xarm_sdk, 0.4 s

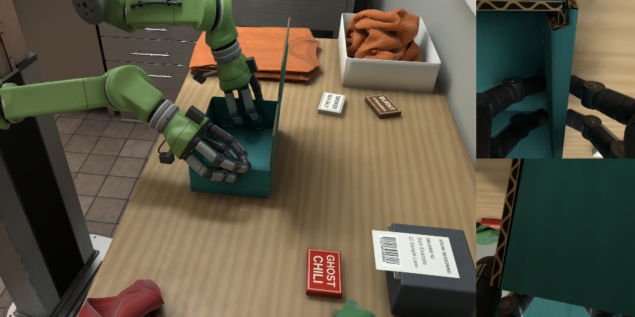R 524 -107 67, 87 -10 -48, 4 99 -13, 4, tips 18 -3 144, 18 17 143, -18 3 147, -18 -6 149. L 489 119 37, 34 4 -94, -12 99 0, 14, tips 19 15 142, 18 -15 142, -18 -14 144, -18 15 143. Base. Camera 709 -727 613, -22 75 -63, 96 28 0
right.set_servo_cartesian([523.9, -107.1, 67.4, -164.3, 60.2, -168.6])
right.set_gripper_position(27)
right.move_thumb(17.8, -3.2, 143.8)
right.move_index(18.4, 16.9, 142.9)
right.move_middle(-18.4, 2.8, 147.1)
right.move_ring(-18.4, -6.4, 149.0)
left.set_servo_cartesian([489.5, 118.9, 36.6, 179.8, 19.8, -173.1])
left.set_gripper_position(95)
left.move_thumb(18.6, 14.6, 141.9)
left.move_index(18.4, -15.5, 142.1)
left.move_middle(-18.4, -13.8, 143.5)
left.move_ring(-18.4, 14.7, 143.3)
base.move(0.0, 0.0, 0.0)

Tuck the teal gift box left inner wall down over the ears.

right.set_servo_cartesian([523.5, -108.7, 58.9, -164.1, 59.3, -168.6])
right.set_gripper_position(1)
right.move_thumb(17.7, 10.2, 136.4)
right.move_index(19.4, -1.5, 135.9)
right.move_middle(-18.4, -28.4, 126.6)
right.move_ring(-18.4, 29.1, 126.6)
left.set_servo_cartesian([490.0, 119.4, 46.9, 179.7, 31.4, -173.0])
left.set_gripper_position(81)
left.move_thumb(18.6, 13.2, 141.8)
left.move_index(18.4, -14.4, 140.5)
left.move_middle(-18.4, -14.0, 142.7)
left.move_ring(-18.4, 15.1, 142.6)
base.move(0.0, 0.1, 0.0)
